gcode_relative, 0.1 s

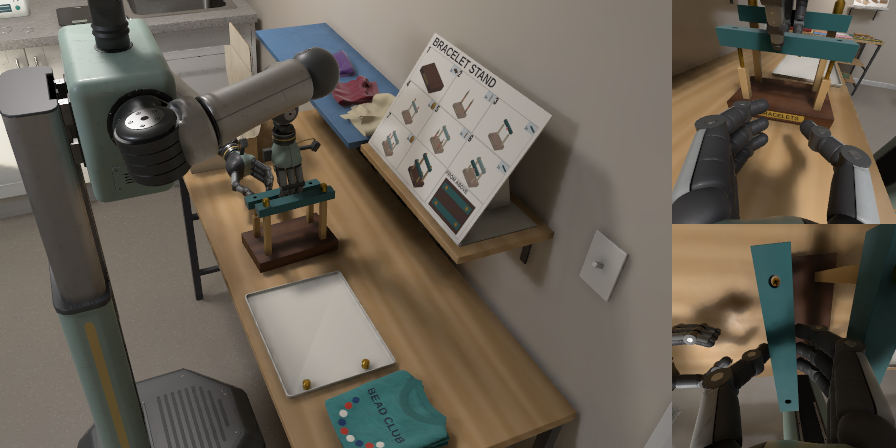R 425 110 164, 0 -5 -100, 5 -100 5, 24, tips 0 -23 144, 23 19 146, 0 19 146, -23 19 146. L 386 232 90, 20 -94 -26, -98 -21 0, 36, tips 0 28 144, 23 -26 147, 0 -26 146, -23 -26 146. Base. Camera -21 -1181 1113, 33 72 -61, 92 -39 3

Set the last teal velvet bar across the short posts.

T1 G91 G1 X0.3 Y0.0 Z-1.6 A0.0 B0.0 C0.0 S8.9
